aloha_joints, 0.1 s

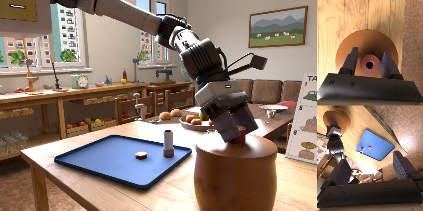R joints 96 11 -74 98 -81 99 -53, 445 60 534, -2 12 -99, -61 -79 -9, 94. L joints 57 45 -79 87 39 -49 -130, 632 270 184, 59 -7 -81, -11 -99 0, 51. Torso joints 551. Camera 843 -169 324, -69 70 -18, 71 70 -3
[0.988, 0.779, -1.387, 1.524, 0.678, -0.855, -2.263, 0.54, 1.668, 0.185, -1.297, 1.706, -1.413, 1.720, -0.928, 1.00, 0.551]

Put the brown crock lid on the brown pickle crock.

[0.987, 0.779, -1.387, 1.524, 0.678, -0.854, -2.263, 0.57, 1.668, 0.185, -1.297, 1.705, -1.412, 1.720, -0.928, 1.00, 0.551]
